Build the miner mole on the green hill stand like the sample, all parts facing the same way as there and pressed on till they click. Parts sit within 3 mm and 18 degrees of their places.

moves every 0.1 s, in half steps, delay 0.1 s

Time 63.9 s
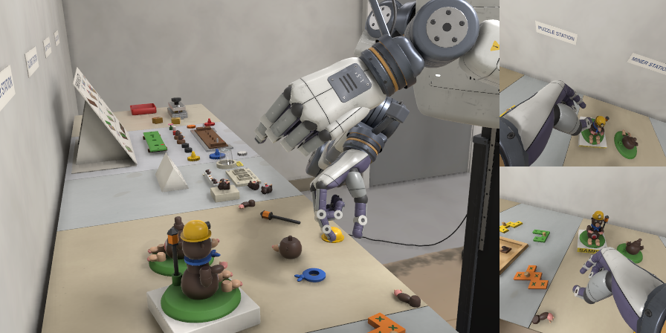C518 R535591442511589456403500474016t515525624i515569625m507543574r490540566l479539560e541592540 L505539409443564552567500574011t515472625i515434625m506456574r490460566l478461559e626539389

R553522477515460506500e484488488
R549520478513460506500e481486485
R545520478513458508500
R540522481511460508500
R536520482511462508500
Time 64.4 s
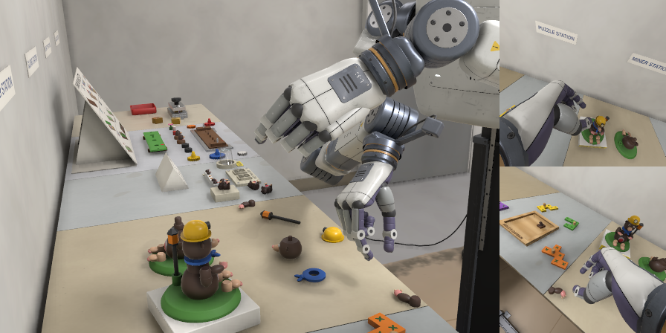C518 R547596437519594472418499443016t515525624i515569625m507543574r490540566l479539560e538590537 L505539409443564552567500574011t515472625i515434625m506456574r490460566l478461559e626539389

R530522487509466507500
R522522488507472507500
R513518494505484503500
hold
hold
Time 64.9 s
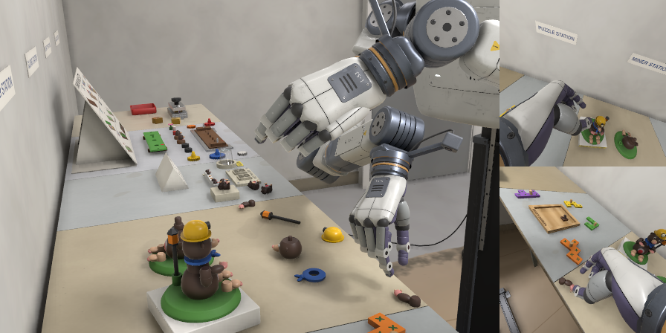C518 R553601435519597483432500426016t515525624i515569625m507543574r490540566l479539560e536588534 L505539409443564552567500574011t515472625i515434625m506456574r490460566l478461559e626539389

hold
R503514495
R507528493
R509540490
R509540490498498500500
R509538492
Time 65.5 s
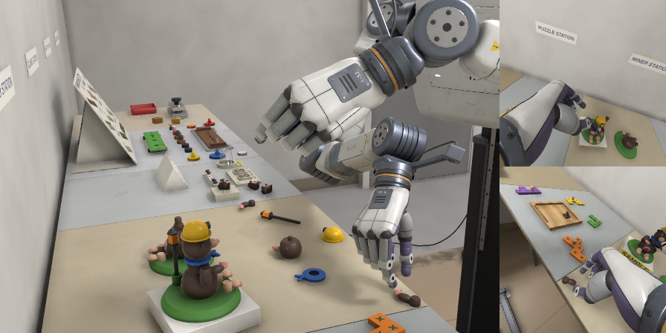C518 R554607433519597483432500426016t515525624i515569625m507543574r490540566l479539560e538589535 L505539409443564552567500574011t515472625i515434625m506456574r490460566l478461559e626539389

R505532495
R504524497
R502518498
hold
hold
